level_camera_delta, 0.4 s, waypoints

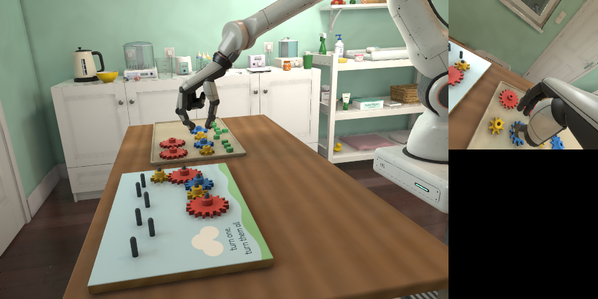R -90 254 1042, 0 100 -1, -100 0 4, 30, tips 22 40 177, 34 92 178, 9 92 178, -14 57 94, -30 55 85. Base. Camera 348, -2 31 95, 100 5 0

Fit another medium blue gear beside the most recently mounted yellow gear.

R504530539501504500501t500500500i500500500r500500500l500500500 B500500500
